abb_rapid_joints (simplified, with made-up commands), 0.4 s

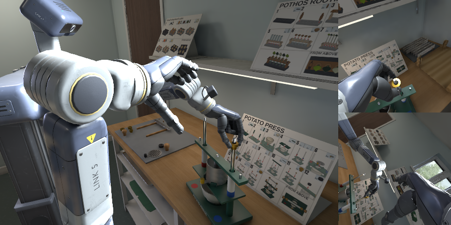R joints 81 70 -5 102 118 -102 -34, 320 -360 539, 67 23 -71, 36 73 58, 96, tips 15 -12 123, 21 106 124, 4 106 125, -13 107 122, -28 104 102. L joints -15 84 -67 66 40 -80 85, 541 -223 325, 4 -39 -92, -100 -5 -2, 10, tips 15 -30 124, 15 -65 125, 6 -45 62, -10 -43 56, -22 -42 51. Torso joints 710. Base. Camera 192 -739 675, 25 90 -37, 96 -28 -6
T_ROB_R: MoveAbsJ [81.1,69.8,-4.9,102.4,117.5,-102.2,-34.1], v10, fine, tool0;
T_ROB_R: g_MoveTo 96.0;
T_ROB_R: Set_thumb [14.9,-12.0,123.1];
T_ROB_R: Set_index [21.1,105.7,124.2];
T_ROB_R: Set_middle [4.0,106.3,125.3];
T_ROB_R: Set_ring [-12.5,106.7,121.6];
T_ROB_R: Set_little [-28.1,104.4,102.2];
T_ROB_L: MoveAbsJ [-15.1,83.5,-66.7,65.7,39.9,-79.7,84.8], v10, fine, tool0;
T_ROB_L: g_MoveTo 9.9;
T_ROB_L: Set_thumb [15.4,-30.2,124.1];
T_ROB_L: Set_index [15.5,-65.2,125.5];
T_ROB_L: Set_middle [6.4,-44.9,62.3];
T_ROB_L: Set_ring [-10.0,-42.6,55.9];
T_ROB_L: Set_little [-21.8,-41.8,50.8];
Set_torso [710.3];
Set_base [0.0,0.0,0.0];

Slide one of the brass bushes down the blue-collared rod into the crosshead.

T_ROB_L: MoveAbsJ [-13.9,78.8,-70.9,66.9,37.2,-75.2,88.0], v150, fine, tool0;
T_ROB_L: g_MoveTo 0.0;
T_ROB_L: Set_thumb [17.3,-44.8,120.0];
T_ROB_L: Set_index [17.7,-49.8,120.2];
T_ROB_L: Set_middle [6.4,-45.0,62.3];
T_ROB_L: Set_ring [-10.1,-42.9,55.9];
T_ROB_L: Set_little [-21.4,-41.8,50.7];
Set_base [-0.1,0.0,0.0];
